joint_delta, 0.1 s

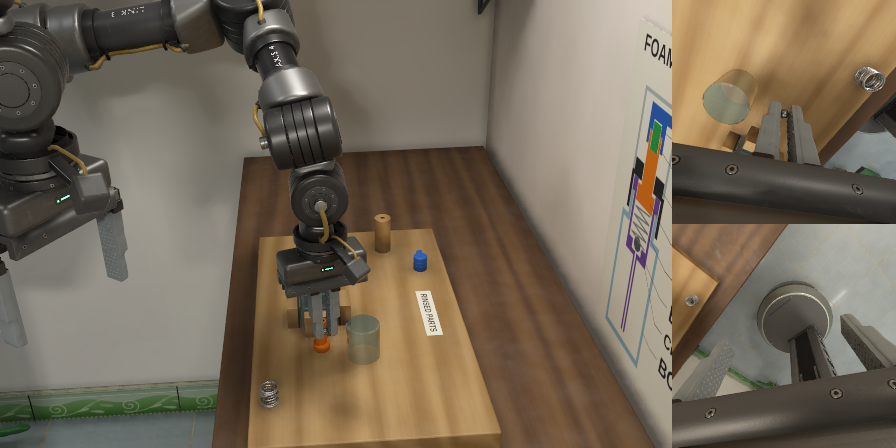R joints 149 25 -122 136 -50 34 -137, 360 -180 343, 0 0 -100, -42 -91 0, 110. L joints 102 12 -121 91 -61 10 104, 548 130 99, 1 0 -100, -90 -43 -1, 9. Torso joints 703. Base. Camera 682 -754 738, -11 87 -47, 99 11 -3

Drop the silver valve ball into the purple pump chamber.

R500500500500500501500500 L550559501563484518494499 B500500500
